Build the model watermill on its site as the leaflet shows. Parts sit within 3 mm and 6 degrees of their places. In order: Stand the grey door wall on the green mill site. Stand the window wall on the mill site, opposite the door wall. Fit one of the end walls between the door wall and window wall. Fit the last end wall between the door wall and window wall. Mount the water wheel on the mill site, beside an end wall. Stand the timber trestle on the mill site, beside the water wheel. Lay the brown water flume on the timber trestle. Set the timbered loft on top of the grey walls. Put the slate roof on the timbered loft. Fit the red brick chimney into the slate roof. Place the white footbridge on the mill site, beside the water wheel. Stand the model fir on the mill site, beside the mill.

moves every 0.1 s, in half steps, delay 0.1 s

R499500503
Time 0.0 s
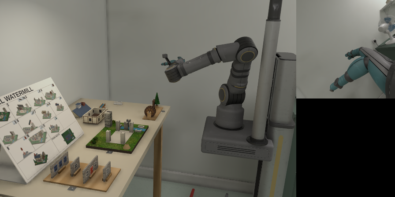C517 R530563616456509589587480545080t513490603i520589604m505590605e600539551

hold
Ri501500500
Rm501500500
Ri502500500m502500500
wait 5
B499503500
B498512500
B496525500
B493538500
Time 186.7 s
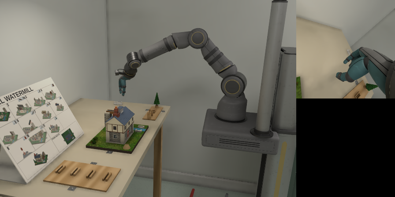C517 R466605614488599495467501594020t513516604i513562605m505537562e556531582

R506536605493536529500
R505536603496536530500e489522529
R505538603496538530500
R504538601499538531500
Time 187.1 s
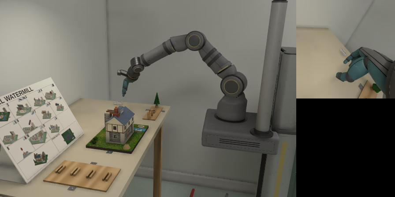C517 R467612635468595496491501600020t513516604i513562605m505537562e554535588

R502540602501536530500
R502542598502536530500
R502544598504536529500
R502548596504536529500
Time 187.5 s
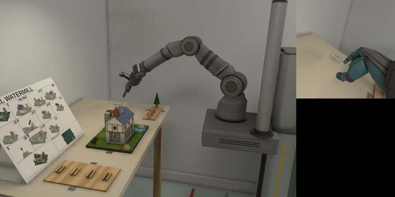C517 R467618650453588504511501599020t513516604i513562605m505537562e551540591

R499548590507532525500
R496546574506522517500
R494538555504512509500
R496526530
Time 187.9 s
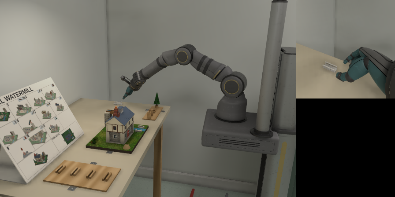C517 R466627665443581516528500596020t513516604i513562605m505537562e545551593

R498512514501502502500
R499502503
hold
hold
hold
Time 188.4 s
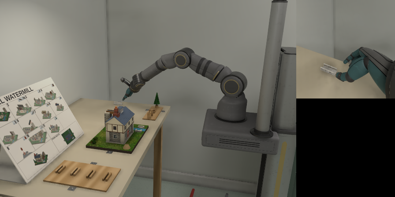C517 R466629668443580517529500596020t513516604i513562605m505537562e544555595

R490512502500498500500
R481526506
R474536510500498500500
R473536508500498500500
R476532506
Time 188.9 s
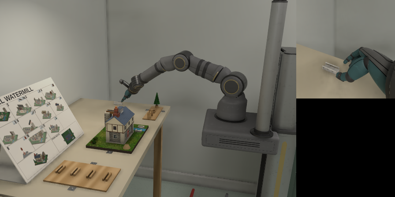C517 R463633669443580517528500596020t513516604i513562605m505537562e543560597

R481526506
R487518506
hold
hold
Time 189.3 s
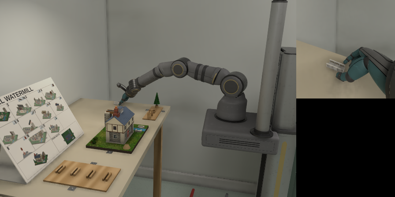C517 R460638670443580516527500596020t513516604i513562605m505537562e541568598

hold
Rt500503500i500498500
Rt500505500i500495500
hold
Ri500495500
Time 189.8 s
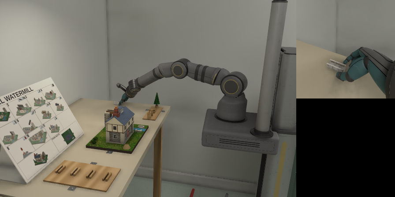C517 R459638670442580516527500596018t513518604i513561605m505537562e541569599

Rt500503500i500495500
Rt500503500i500495500
Ri500494500
Rt499503500i500494499
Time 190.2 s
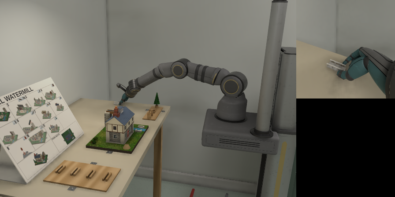C517 R459638670442580516527500596011t513522604i513557606m505537562e541569599

Rt499503500i500494499
Rt499503500i500494500
Rt499501500i500498500
Rt500503499i501497499
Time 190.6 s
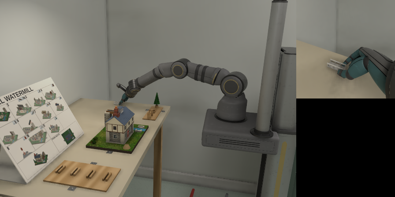C517 R459638670442580516527500596006t513525604i513551605m505537562e541569599

R501500497t500506498i501495497m500500497
R506488495i501495498
R512474488500496500500t500507499i501494499
R522464470500486500500t500505499i500496499m500500497e511424482
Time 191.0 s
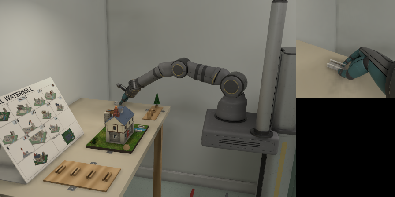C517 R460637670442580516527500596004t513526604i514549605m506537560e541568598

R532466450500476500500t500503500i500497500e515408465
R535474442500470500500e513412452
R533482441500470500500e503436439
R531492447497472499500t501505498i501495498m500500499e483468409
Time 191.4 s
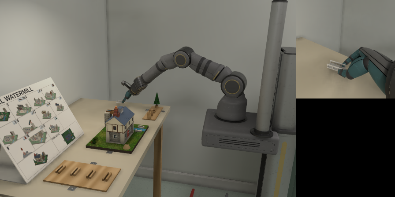C517 R465631661440580508513500599004t513526604i513550606m506537557e543554593

R532498450497474497500t501506498m500500498e460510369
R526486451500474500500t501507498i501494498e460530362
R522480453500474500500t501506499i501496499m500500498e477524392
R521476449501472502500t500505499i500496499e497500431
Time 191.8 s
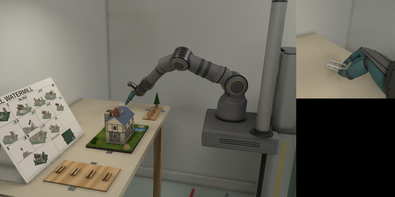C517 R470631652441581498497501600004t513526604i513549605m506537556e538553574

R527482439501466502500t500503499i500497499e507484448
R532484426500460500500i500497499m500500501e513478450
R535486418500456500500t501503499
R534488414500456500500t501504499
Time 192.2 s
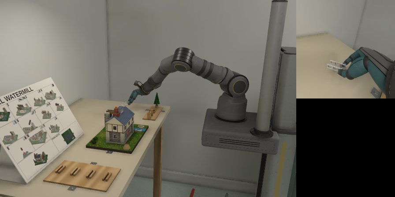C517 R474627640442580485476500597004t513526604i513549605m506537555e538552562

R534490414500456500500t501505499i501496499
R534490414500454500500t501506499i501495499
R534490414500454500500i501494498m500500499e522474475
R533492413499454498500t501507498i501493497m500501498e520478476
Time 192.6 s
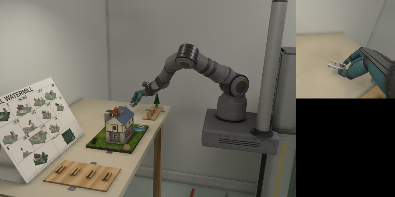C517 R480625624447580471451500587004t513527604i514550605m506537556e542547555

R530494412499454498500e521480478
R530494412497454499500i501494498m500501498e520478482
R528496412498454501500e519480485
R528496411498456501500e519482483
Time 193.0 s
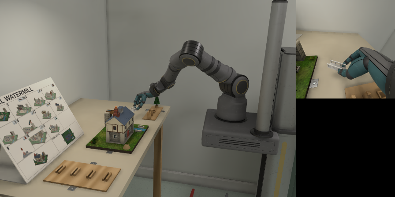C517 R486624608457580458429500571004t514527604i514549605m506538554e545543551

R527500409499456498500e519484483
R525502410499454498500e516486482
R523504410499454498500e515490484
R519508410500456500500e511496482
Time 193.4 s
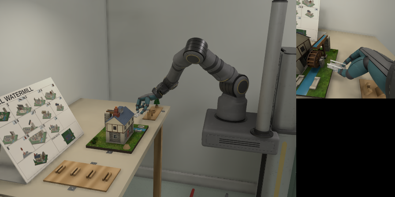C517 R491624591471580448413500549004t514527604i514549605m506538553e549540547

R514514410500460500500t500505499i500495499e511500480
R506520421498468501500t500502499i500498499e504506480
R497526444497480499500t500502500m500499502
R490526469i500498499m500499503
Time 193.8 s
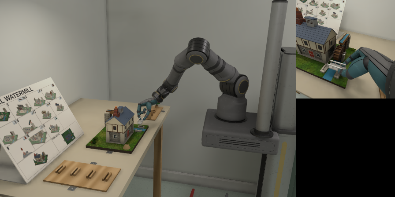C517 R493627575484580442404500527004t513526604i513549605m506538553e550540543

hold
R495508498500500500500
hold
hold
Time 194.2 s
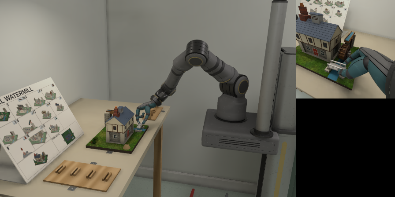C517 R492630573484580442404500526004t513526604i513550605m506537556e549542543

hold
R501502502495500502500
R501506502491498504500
R501508502486498504500
R499510503488498503500
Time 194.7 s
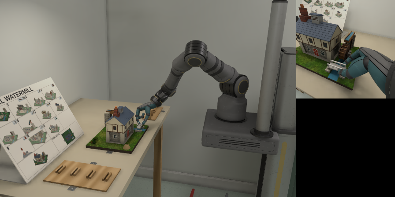C517 R492630573484578439403500526004t513526604i513550605m506537556e548542544

R501510502492500501500
R501512502
R501514502498500501500
R501514502
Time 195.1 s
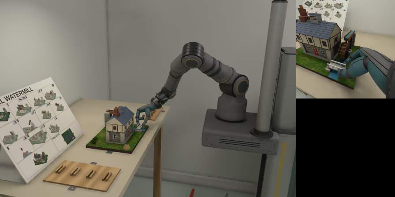C517 R492632573483575436403500525004t513526604i513550605m506537556e546544546

R501510502
hold
R501504502
Rt500504499i500497500
Rt500505498i500496499
R499500503500500500500t500506498i500495499m500500499
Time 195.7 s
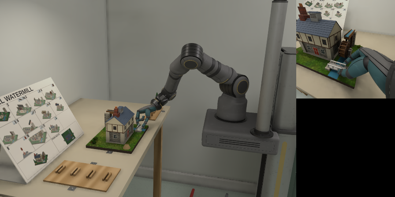C517 R492633573483574435403499525004t514526604i513549605m506537556e545546547

hold
Rt500506499i501495499
R501500502m500500499
hold
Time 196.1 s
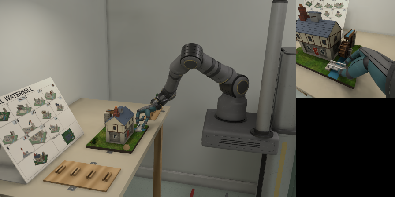C517 R492633573483574435403499525003t514527604i513549605m506537555e545546547

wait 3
Rt500506498
Rt500503499i500497499
Rt500499500i500501500
hold
Rt500498500i500502500
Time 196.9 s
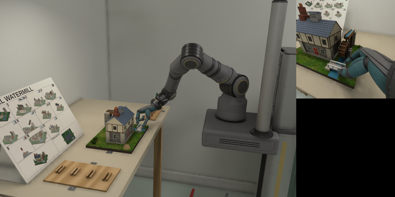C517 R492633573483574435403499525004t514526604i514549605m506537554e545546547

Rt500498500i500503500
Rt500496500i500504500
Rt499491500i499510500m500500502
Rt499491500i499511500m500500503
